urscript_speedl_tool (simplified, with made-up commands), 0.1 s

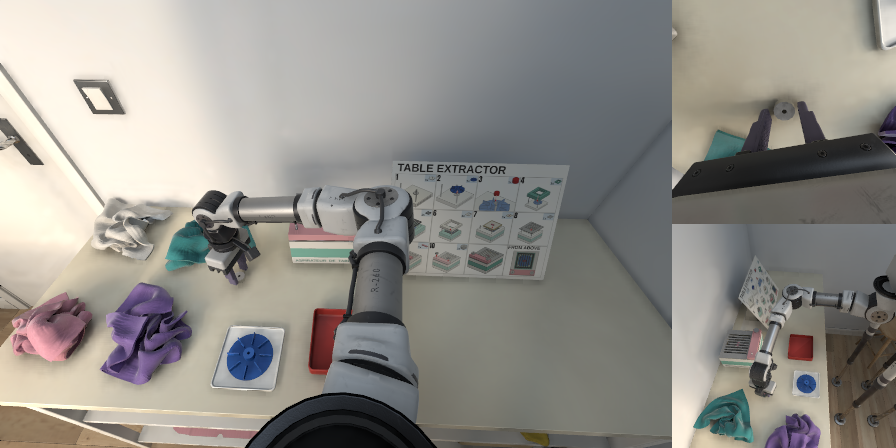R -255 650 454, 0 100 -1, -31 -1 -95, 38. Base. Head 2 46. Camera 679, 0 72 70, 100 0 0

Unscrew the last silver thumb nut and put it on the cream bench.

speedl(in_tool([0.064, -0.047, -0.135, 0.00, -0.01, 1.13]), a=5)
rq_move(167)
set_base([0.000, 0.000, 0.00])
set_head([0.00, 0.00])
